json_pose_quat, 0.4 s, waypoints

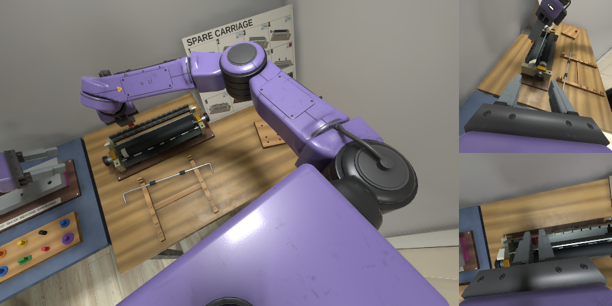R 632 -3 947, 38 -4 -92, -12 -99 0, 16. L 596 219 969, 5 -87 -50, -100 -5 0, 56. Base. Head -36 63. Camera 102 -36 1499, 37 -27 -89, -59 -81 0
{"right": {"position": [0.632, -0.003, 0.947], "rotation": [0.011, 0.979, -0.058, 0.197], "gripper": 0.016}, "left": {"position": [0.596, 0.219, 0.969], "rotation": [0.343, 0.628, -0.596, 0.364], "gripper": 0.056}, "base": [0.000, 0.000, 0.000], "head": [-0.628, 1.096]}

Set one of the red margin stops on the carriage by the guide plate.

{"right": {"position": [0.634, -0.003, 0.938], "rotation": [0.009, 0.978, -0.058, 0.199], "gripper": 0.000}, "left": {"position": [0.595, 0.218, 0.969]}}
